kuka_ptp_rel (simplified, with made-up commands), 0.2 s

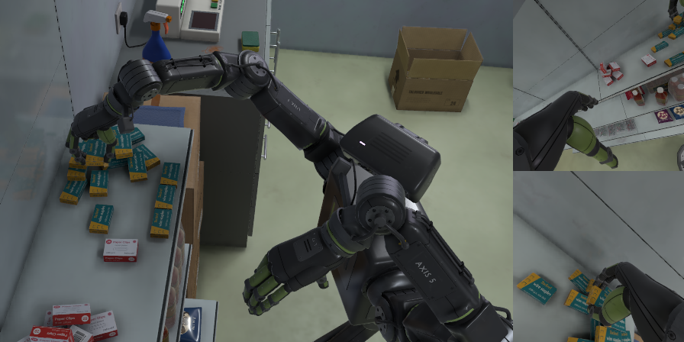R joints 133 23 -111 56 100 -82 41, 610 -196 1333, 0 1 -100, 98 -19 0, 33, tips 15 23 124, 24 70 125, 6 71 125, -10 40 60, -21 40 55. L joints 0 138 55 82 125 -100 31, 328 275 1470, 0 0 -100, -100 0 0, 96, tips 15 12 123, 21 -106 124, 4 -106 125, -13 -107 122, -28 -104 102. Torso joints 460. Base. Camera 559 797 2302, -21 -67 -72, -97 22 8

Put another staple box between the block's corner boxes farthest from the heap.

R: PTP_REL {A1 1.16, A2 -2.44, A3 -0.56, A4 5.86, A5 -0.06, A6 -0.11, A7 8.96}
R: GRIP(18.2)
R: SET_ring({ring_x 0.0, ring_y 0.0, ring_z -0.9})
R: SET_little({little_x 0.2, little_y 0.0, little_z -1.3})
L: PTP_REL {A1 -0.03, A2 -0.07, A3 -0.03, A4 0.17, A5 -0.03, A6 0.10, A7 0.07}
